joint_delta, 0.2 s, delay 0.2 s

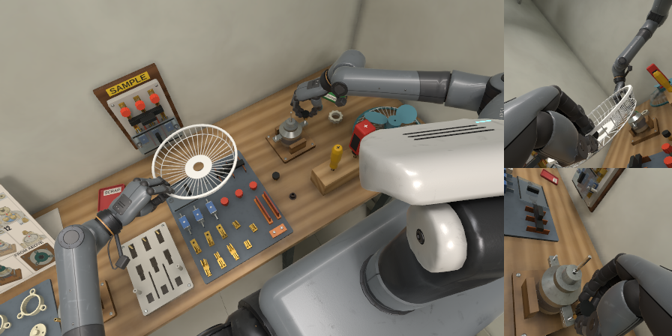R joints 33 75 -48 106 82 -41 -11, 574 -281 124, -1 -1 -100, 73 69 -1, 16, tips 16 29 123, 25 62 125, 6 62 124, -13 42 57. L joints -3 55 3 112 127 -58 -69, 491 209 230, 24 -64 -73, -25 68 -69, 0, tips 17 -42 123, 24 -54 124, 6 -51 124, -14 -43 57. Torso joints 722. Base. Camera 58 140 928, 47 -18 -87, -50 -86 -9

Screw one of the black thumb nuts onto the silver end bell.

R489486494486493516490486t502514496i499491497m500495498r500499500 L499499501500501499498501t509454468i497532478m501527480r500500500 B500500500
